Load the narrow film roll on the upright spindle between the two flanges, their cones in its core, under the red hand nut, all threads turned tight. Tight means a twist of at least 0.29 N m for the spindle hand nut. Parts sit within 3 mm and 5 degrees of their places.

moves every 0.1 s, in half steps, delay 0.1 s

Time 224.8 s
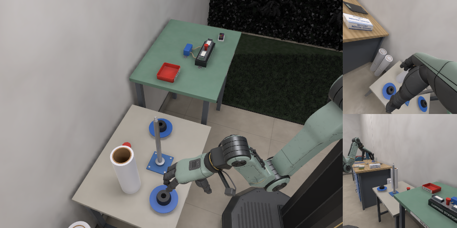C550 R511713347500600500400500510115t519487648i527625649m505626650r484626645e590725364

hold
B500500498
B500500493
B500500487
B500500480
R500500503 B500500473
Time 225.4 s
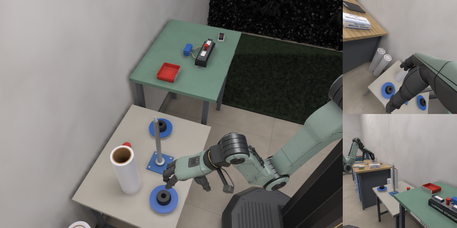C550 R510713352500600500401500513115t519487648i527625649m505626650r484626645e590725366

B500500467
B500500461
B500500456
B500500451
B500500447
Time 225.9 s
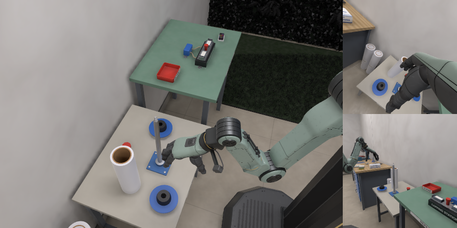C550 R508713371500600500404500527115t519487648i527625649m505626650r484626645e589725373

B500500443
B500500440
R501500502 B500500437
B500500434
B500500433
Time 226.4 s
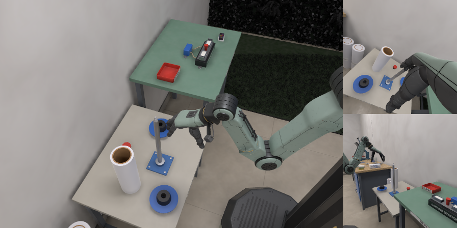C550 R511713402500600500412500548115t519487648i527625649m505626650r484626645e590725386

B500500432
B500500432
B500500432
B500500434
B500500436
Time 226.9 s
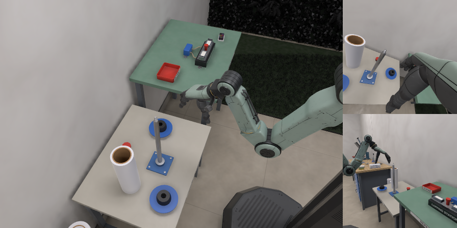C550 R525713439500600500429500571115t519487648i527625649m505626650r484626645e597725402

B500500438
B500500441
B500500444
B500500449
B500500454
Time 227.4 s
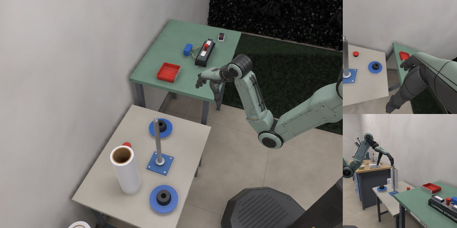C550 R542713464500600500447500585115t519487648i527625649m505626650r484626645e604725413

B500500459
B500500464
R499500498 B500500470
B500500476
B500500483
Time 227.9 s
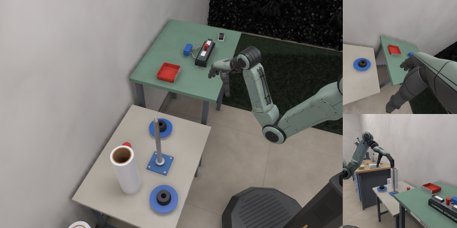C550 R554713476500600500458500591115t519487648i527625649m505626650r484626645e609725417

R497500500 B500500489
hold
B507500500
B520500501
B533500501
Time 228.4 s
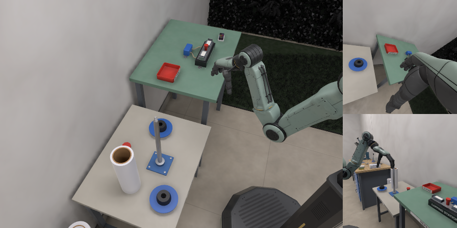C550 R555712481500600501460499592115t519487648i527625649m505626650r484626645e608725422

B543500501
R498504507 B549500501
B551500500
B549500500
B542500501
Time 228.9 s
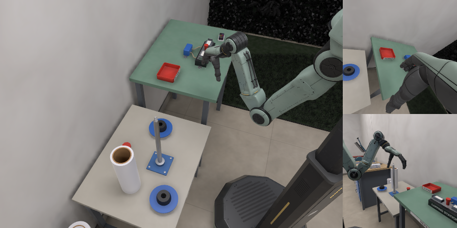C550 R545713503500600500460500592115t519487648i527625649m505626650r484626645e600725441

B532500501
B520500500
hold
hold
B500500500
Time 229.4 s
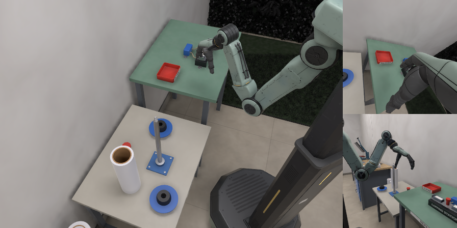C550 R540713514500600500460500592115t519487648i527625649m505626650r484626645e594725454

hold
Ri501500500m501500500r500485501
Ri502500500m502500500r500454492
Ri503500500m502500500r502427462
Rm502500500r503439441
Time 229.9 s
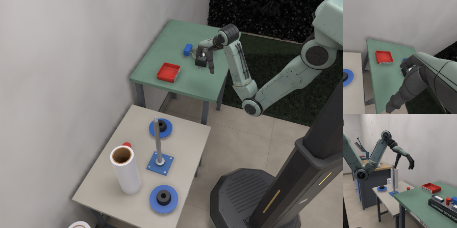C550 R540713515500600500460500592115t519487648i529625649m506626650r484595643e594725454

Rr503469447
hold
Rr500499491
Rt500501500i500497501m500499500r500500494
R497504497t500504501i500493501m500496500
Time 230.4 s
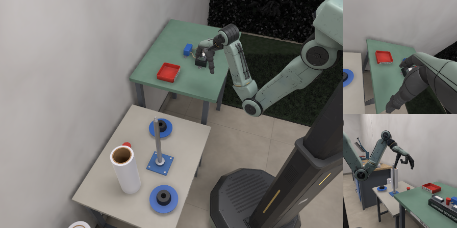C550 R540713515500600500460500592115t519487647i530625649m508626650r487548583e594725454

R492512497498502501500t500507501i500490501m500492500r500501497
R483526493498504504500t500509501i500489500m500490500
R472540490498504507500t500511500i500490499m500489500
R460556482499506508500t500511500i500497500m500489500
R451570477498508510500t500504500i501497500m500495500
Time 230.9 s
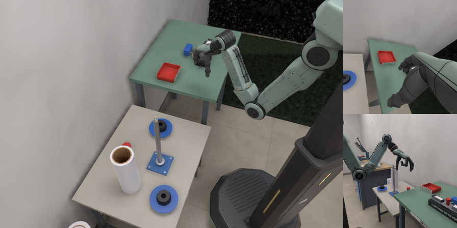C550 R535720513497600499462500593093t520499649i530609650m508613650r487548580e596726451

R445582473496508514500t500504500m500496500
R441588472497510515500t500504500i500496500m500499500
R441590472497510515500t499500500i500501500
R443592470499510517500t499500500i499500500
R441592469497510518500t500499500
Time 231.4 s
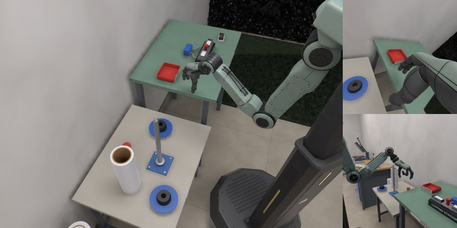C550 R517746504483599497472498596085t519504649i531608650m508608650r487548580e605730439

R441592469497508518500i500499500
R444594472497508518500
R445594471497510518500
R447596472497510521500
R448596476497510521500
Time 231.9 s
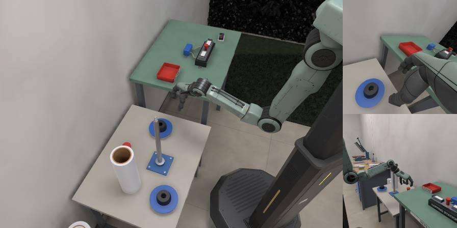C550 R503769497469595496480498598085t519504649i531608650m508608650r487548580e608731435

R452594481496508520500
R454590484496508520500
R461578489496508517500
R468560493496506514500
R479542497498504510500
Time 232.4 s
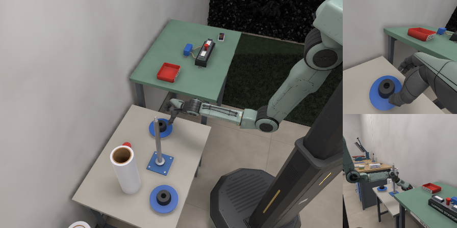C550 R490792492454589495487499599085t519504649i531608650m508608650r487548580e604730435

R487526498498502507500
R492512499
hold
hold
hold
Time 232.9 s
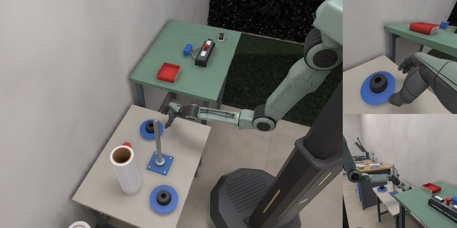C550 R487798492450587495488500599085t519504649i531608650m508608650r487548580e601729436

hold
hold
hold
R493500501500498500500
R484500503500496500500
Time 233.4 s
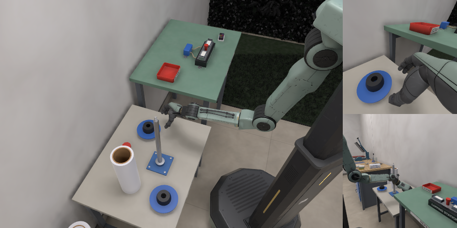C550 R487798492450587494488500599085t519504649i531608650m508608650r487548580e601729436

R467502505500492500500
R453504507500488500500
R440506507500484500500
R434508507500482500500
R439510505500482500500
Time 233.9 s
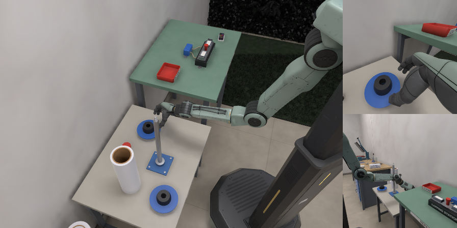C550 R475799493451587489477500597085t519504649i531608650m508608650r487548580e592727440

R452514502500484500500
R467518499500488500500
R479524497
R483528496501498502500
R483530493
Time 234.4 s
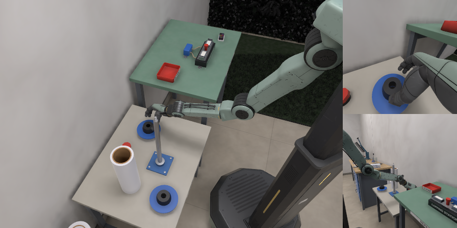C550 R464805493453587484467499594085t519504649i531608650m508608650r487548580e576719447

R485526495500500500500
R489522496
R493516498
R495514497
Rt500501500
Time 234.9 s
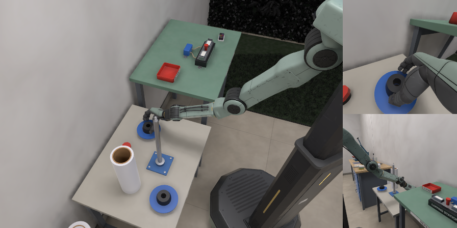C550 R461811492453587484467499594085t520504649i531608650m508608650r487548580e568714449

hold
hold
R500500500
hold
hold
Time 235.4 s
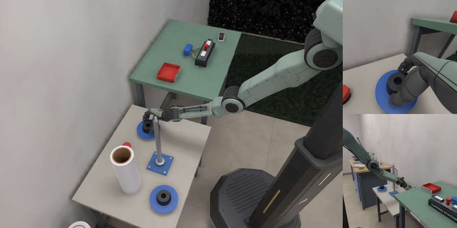C550 R461811491453587484467499594085t520504649i531608650m508608650r487548580e566713449

Rt500502500i500499500m500498500
Rt500505500i500496500m500495500
Rt500505500
Rt500501500i500496500m500495500
Rt500499500i500496500m500495500
Ri500496500m500495500
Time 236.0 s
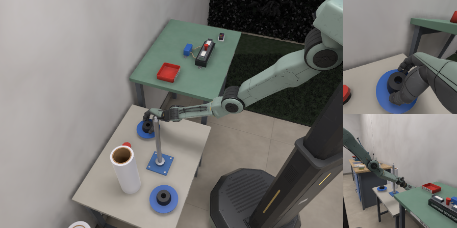C550 R461811491453587484467499594077t520508649i531604650m508603650r487548580e566713449

Ri500496500m500495500
Rt500499500i500496500m500495500
Ri500495500m500495500
Ri500495500m500495500
Ri500495500m500501500
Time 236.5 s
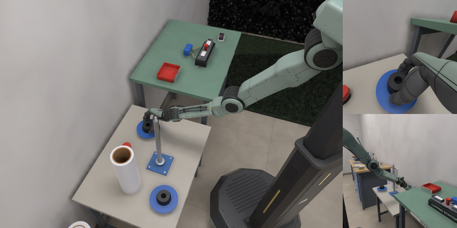C550 R461811491453587484467499594071t520506649i531597650m508595650r487548580e566713449

Ri500495500
Ri500495500
Ri500495500
Rt500515500i500494499m500493499r500500499
Rt501531498i499488498m500486497r500500496
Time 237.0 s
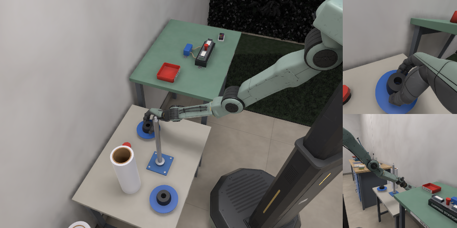C550 R461811491453587484467499594068t520506649i531591650m508596650r487548579e566713449

Rt502543494i498482496m500481495
Rt503540494i498481496r500500496
Rt503541493i498478495m500480495r500500497
Rt503540493r500500497
Rr500501497
Rm499481495r500501497
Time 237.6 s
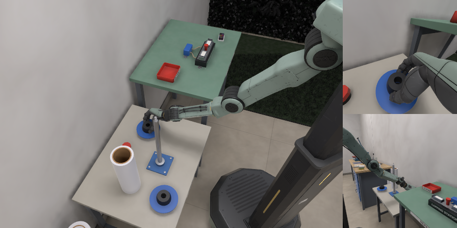C550 R461811491453587484467499594063t520510649i532591650m508593650r487549573e566713449

R500494500500502500500
R500484500500504500500r500501497
R497466497501508502500
R498450494501510502500
R501438492501510502500r500501498
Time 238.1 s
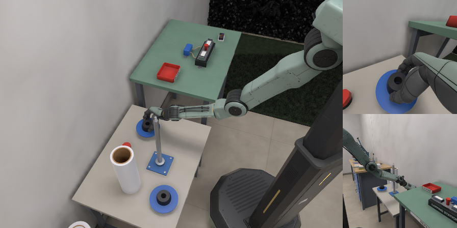C550 R460807491452587486471499596063t520510649i531591650m508593650r486550569e570716447

R501432489500510500500
R501436489500508500500
R499444490500506500500
R499460493
R499476496
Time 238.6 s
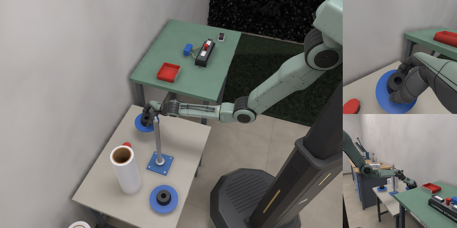C550 R461790489451587490479499598063t520510649i531591650m508593650r486551567e578721442

hold
R500496500
hold
hold
R502488499498502501500
R502476496
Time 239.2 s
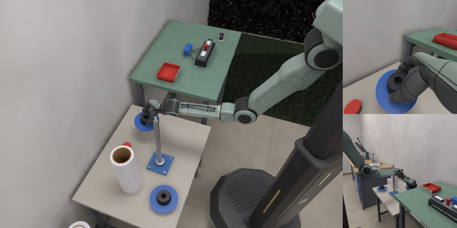C550 R461788488451587490479499598063t520510649i531591650m508593650r486551567e579722441

R502456490499502498500
R503438485499504498500
R503414479499504498500
R507398475499504498500
R509388471
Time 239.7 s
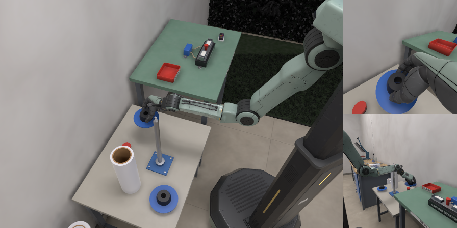C550 R461771484451587491482500598063t520510649i531591650m508593650r486551567e582723439

R509386468499502498500
R511384467
R513386463500502500500
R514388458
R516388454
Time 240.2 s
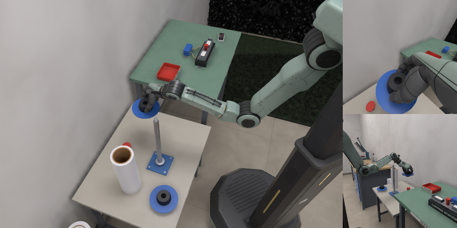C550 R465741475451587492485500599063t520510649i531591650m508593650r486551567e580723436

R521392450499500498500
R523398443499502498500
R525404434
R530414421500502500500t504541492i497479495r500501500
R535434412
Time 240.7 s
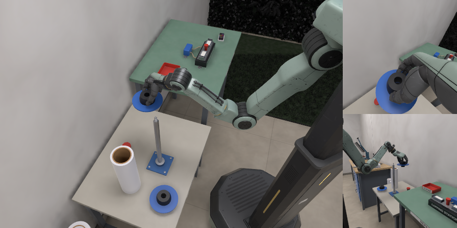C550 R470715461451587492486501599063t520509649i531591650m508593650r486551567e574720432

R536454408499502498500
R531478417
R525494431
R518502453
R510502472
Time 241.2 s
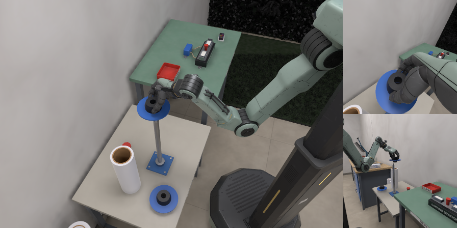C550 R479705439451587493488501599063t520510649i531591650m507593650r486552567e574719422

R505502488
hold
hold
hold
R500504500
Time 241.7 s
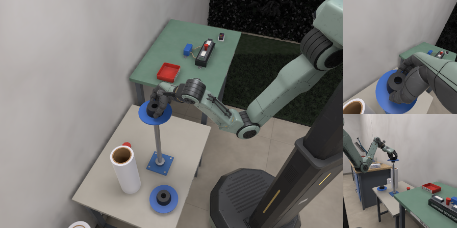C550 R480706435451587493488501599063t520510649i531591650m507593650r486552567e574720420

R499510498501500502500
R500518500
R502524499
R500526500t502540493
R500528500
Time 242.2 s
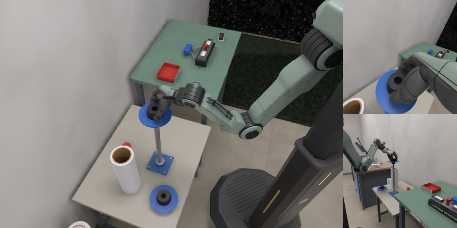C550 R480711435451587493487500599063t520510649i531591650m507593650r486552567e578722421

R501530502
R503530500
R502532499
R502536499501500502500
R502552499
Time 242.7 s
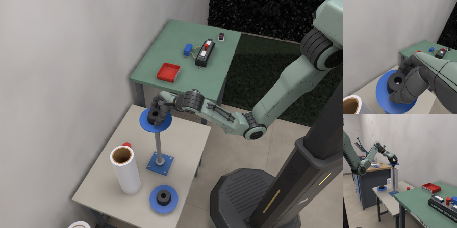C550 R480719435450587494488500599063t520510649i531591650m507593650r486552567e582724421

R500570500
R501584502
R501592502
R500596500
R502596499
